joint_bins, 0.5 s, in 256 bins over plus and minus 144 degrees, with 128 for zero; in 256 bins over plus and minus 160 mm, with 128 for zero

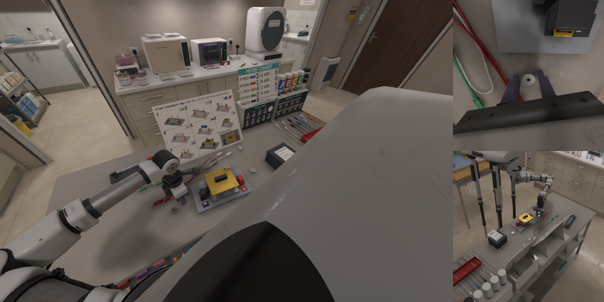R joints -43 85 95 128 97 89 10, 594 -135 14, 0 0 -100, -100 8 0, 36. Torso joints 650. Base. Camera 230 -56 595, 53 -49 -69, -68 -73 0

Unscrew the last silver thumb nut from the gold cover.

129 132 122 128 122 130 143 83 128 128 128 128
